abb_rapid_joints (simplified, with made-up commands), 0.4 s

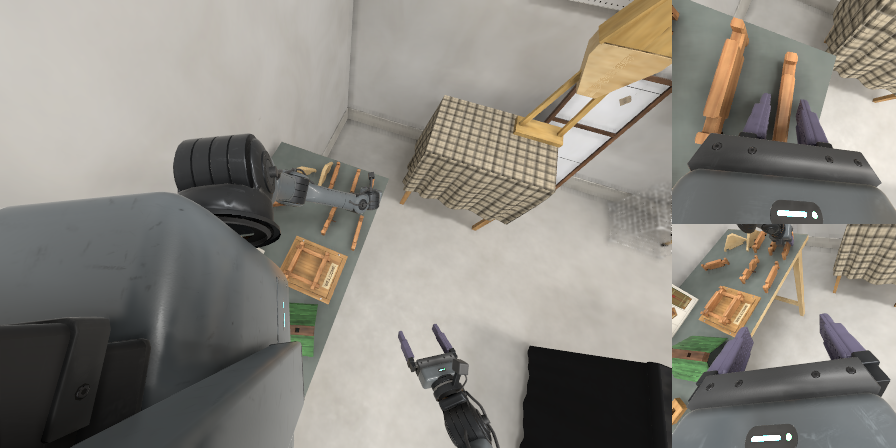R joints 37 42 -65 97 -49 9 -148, 395 -29 274, -8 81 -58, 100 6 -5, 94. L joints 1 29 -19 56 19 -47 -102, 393 577 34, 21 61 -76, 94 -34 -1, 38. Torso joints 697. Base. Camera 166 56 985, 4 36 -93, 99 -11 0
T_ROB_R: MoveAbsJ [36.9,41.7,-64.9,97.0,-49.0,8.9,-147.9], v10, fine, tool0;
T_ROB_R: g_MoveTo 94.0;
T_ROB_L: MoveAbsJ [0.8,29.0,-19.2,56.3,18.5,-46.7,-102.5], v10, fine, tool0;
T_ROB_L: g_MoveTo 37.7;
Set_torso [697.2];
Set_base [0.0,0.0,0.0];

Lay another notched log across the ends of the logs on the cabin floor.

T_ROB_L: g_MoveTo 0.1;
Set_base [0.1,-0.1,0.0];
